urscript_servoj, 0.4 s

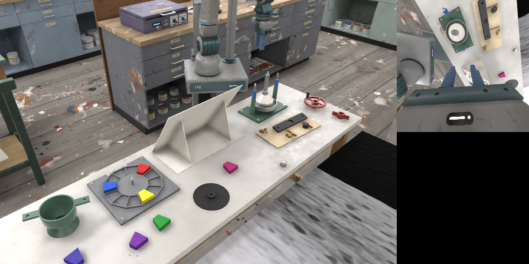R joints -12 -3 22 109 1 74 -73, 360 206 390, 1 -1 -100, 96 29 1, 36. Torso joints 541. Base. Camera 1821 -207 952, -81 7 -58, 9 100 0
servoj([-0.2073, -0.0603, 0.3815, 1.9038, 0.0127, 1.2903, -1.2799])
rq_move(173)
set_torso([0.541])
set_base([0.000, 0.000, 0.0000])

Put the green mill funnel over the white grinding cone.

servoj([-0.2068, -0.0595, 0.3808, 1.9039, 0.0126, 1.2895, -1.2810])
set_base([0.000, 0.000, -0.0453])
